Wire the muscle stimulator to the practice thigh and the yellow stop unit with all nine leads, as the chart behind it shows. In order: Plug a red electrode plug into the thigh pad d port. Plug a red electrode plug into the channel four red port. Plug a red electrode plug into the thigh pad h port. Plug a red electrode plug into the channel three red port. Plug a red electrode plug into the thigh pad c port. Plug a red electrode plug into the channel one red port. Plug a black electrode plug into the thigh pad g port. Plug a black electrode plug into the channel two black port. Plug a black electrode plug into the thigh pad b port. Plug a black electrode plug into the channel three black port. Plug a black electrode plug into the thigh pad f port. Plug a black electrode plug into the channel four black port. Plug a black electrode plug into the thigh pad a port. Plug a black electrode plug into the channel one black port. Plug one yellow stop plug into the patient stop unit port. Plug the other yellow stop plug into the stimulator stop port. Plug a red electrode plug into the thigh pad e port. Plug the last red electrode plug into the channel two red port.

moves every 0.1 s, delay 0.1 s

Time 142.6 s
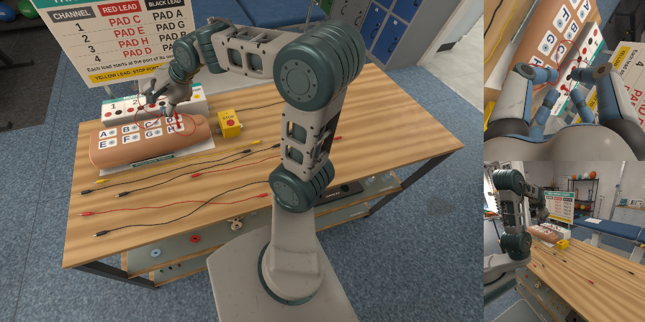C556 R442619386444577529486457589036t500473657i527500657m500527657r473500657e528547321 E482556

R527515479500480504500
R527516479499480504500
R527518480499480505500
R526521480500480505500
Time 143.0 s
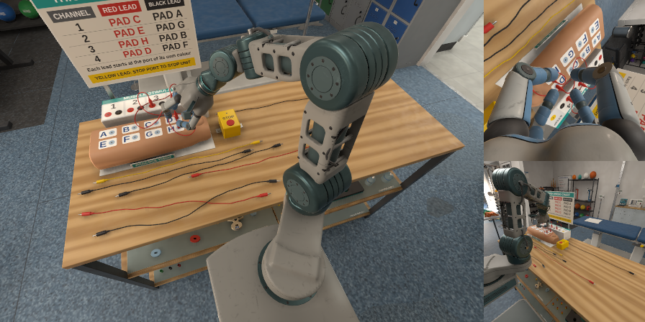C556 R453625377434574512464455581036t500473657i527500657m500527657r473500657e537547321 E482556

R525524480500481506500
R524527481500481507500
R521534482500482508500
R517541483500483508500
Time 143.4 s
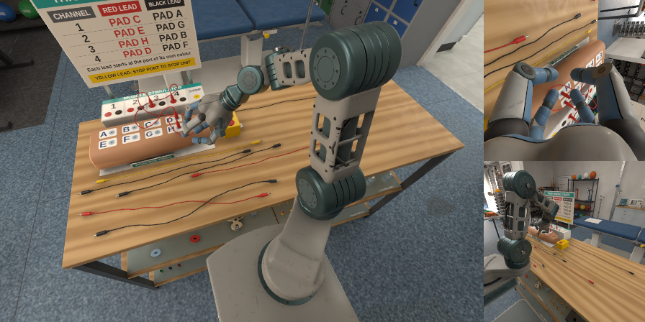C556 R463636368427568493447449568036t500473657i527500657m500527657r473500657e542549328 E482556

R510548487500485507500e500528544
R504551491500488505500
R500546495500491503500
R497536498500494501500
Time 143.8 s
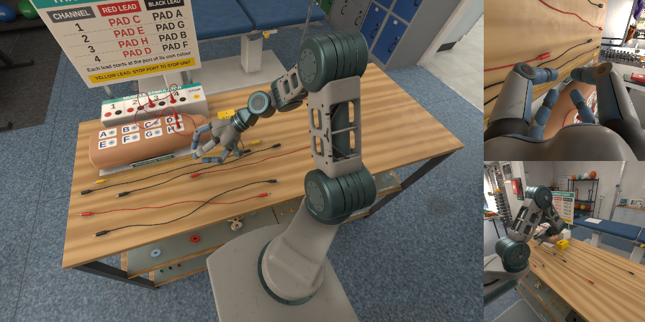C556 R466658362424560477439444555036t500473657i527500657m500527657r473500657e541564350 E482556

R497520499
R499507499
hold
R500500500500500500500
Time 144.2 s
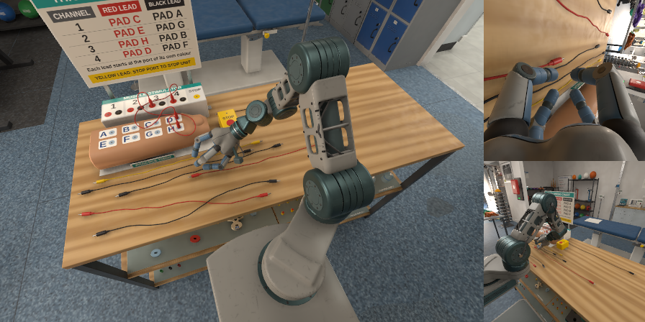C556 R466663362424560475437443554036t500473657i527500657m500527657r473500657e539568354 E482556

hold
R499500498
R492501489
R486503480500501500500
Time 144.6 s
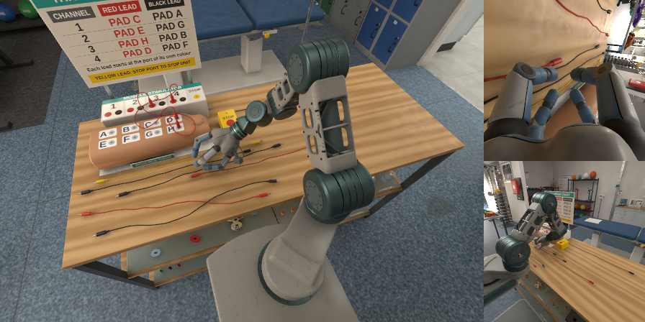C556 R464664360424560475438443554036t500473657i527500657m500527657r473500657e538567353 E482556

R486506479
R490510484
R495511492
R498510497
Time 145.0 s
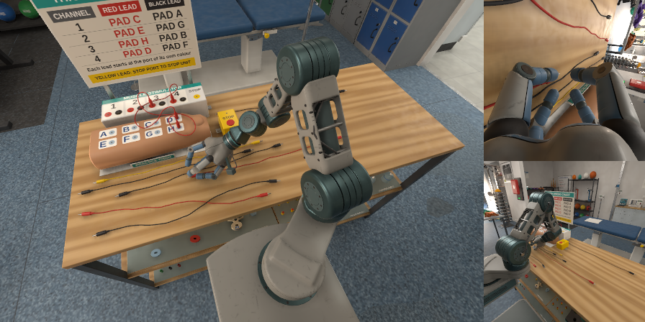C556 R460667353424560476438443554036t500473657i527500657m500527657r473500657e533568353 E482556

R500508499
R500506500
R500506500
R500507499t500505500i495500500m500496500r503500501
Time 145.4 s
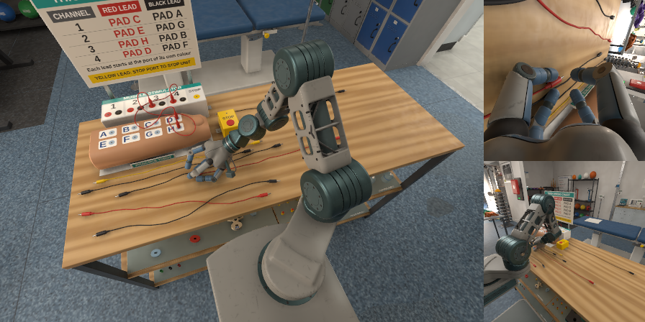C556 R460669353424560476438443554035t500473657i527500657m500527657r475500656e532570354 E482556

R500509499
R500510500t500503501m500496500r501500502
Rt500502501i495500500m500496500r500500502
Rt500496501i495500500m500496500r500500502
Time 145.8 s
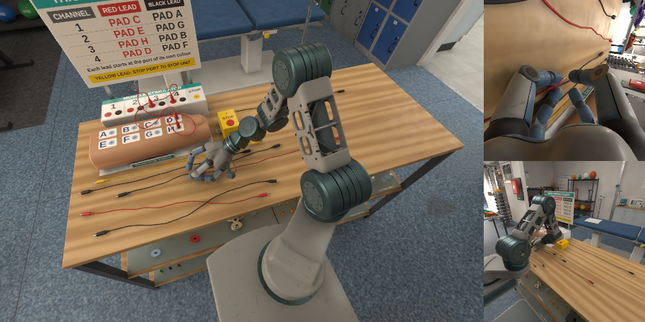C556 R460671353423559476439443554023t500481656i523500657m500523657r482500655e532571355 E482556

Rt500495501m500496500
Rt500500501i497500498m500497498r500500501
Rt500502500i496500497m500496497r501500499
Ri497500498m500497498
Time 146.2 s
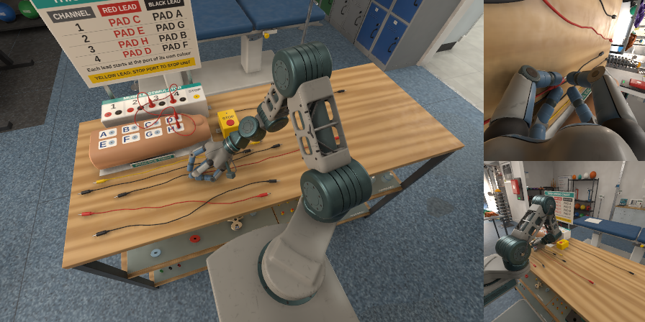C556 R460671353423560476439443554018t500482656i518500656m500519656r483500656e532571355 E482556

Rm500498499
hold
hold
R500503499i499500500m500499500r502500500
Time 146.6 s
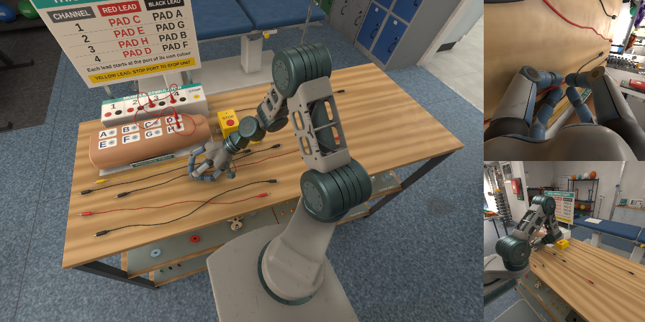C556 R460671353423560476438443554015t500483655i515500655m500517655r483500655e532571356 E482556

R500499498
R500495498
R499491499
R499486500t500501500i502500501m500501501r501500500
